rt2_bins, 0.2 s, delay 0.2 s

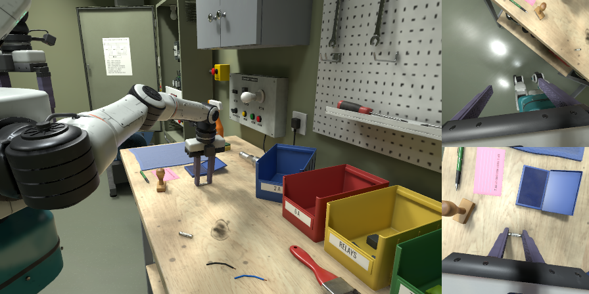R 673 -153 17, 12 14 -98, 75 -66 0, 37. L 301 149 294, 0 0 -100, 0 -100 0, 128. Camera -202 -572 442, 89 35 -29, 37 -93 -1

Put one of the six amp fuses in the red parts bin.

0 123 123 139 137 130 120 193 128 128 128 128 128 128 0
